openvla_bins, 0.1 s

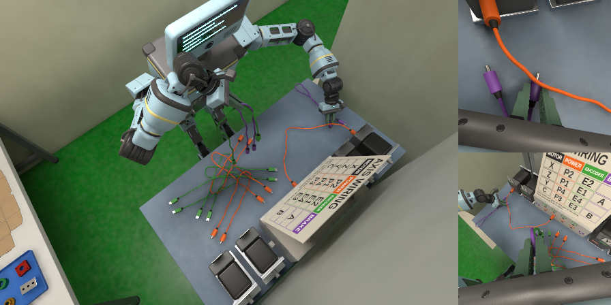R 32 -151 795, 67 32 67, 1 90 -44, 6. L 539 -158 1351, 15 81 56, -98 20 -3, 16. Base. Camera 1198, -7 -43 -90

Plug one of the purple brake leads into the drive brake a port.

128 128 128 128 128 128 0 128 127 129 128 128 128 0 128 128 128
